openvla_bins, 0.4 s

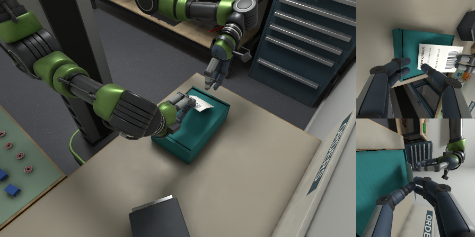R 29 -40 642, 59 -39 71, 21 -77 -60, 0, tips 0 -9 145, 12 4 146, -12 3 146. L 105 -109 724, -27 87 41, -55 21 -81, 21, tips 0 20 146, 12 -19 146, -12 -19 147. Base. Camera 1447, 2 -62 -78

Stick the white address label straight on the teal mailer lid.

128 128 128 127 126 127 1 128 128 128 128 128 128 128 128 128 128 128 128 128 128 128 44 128 128 128 128 128 128 128 128 128 128 128 128
